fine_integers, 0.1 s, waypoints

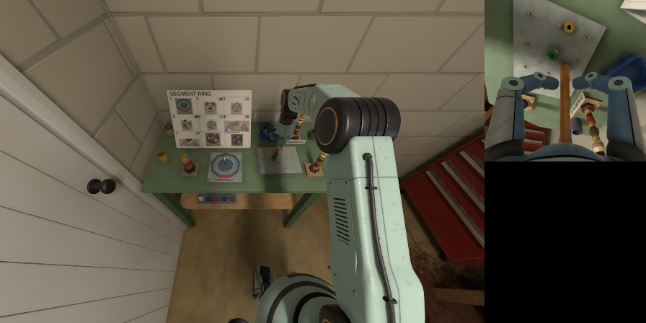R 606 134 102, 0 1 -100, 100 2 0, 24, tips 0 -20 133, 18 10 133, -17 10 133. Base. Camera 43 223 713, 57 10 -82, 18 -98 0
60557,13447,10248,-21968,-22416,-107,2398,0,-1963,13271,1770,1029,13271,-1719,997,13298,0,0,0

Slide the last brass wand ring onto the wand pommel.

60553,13449,10257,-21978,-22422,-123,942,0,-1297,13311,1126,655,13298,-1091,618,13288,-36,-11,0
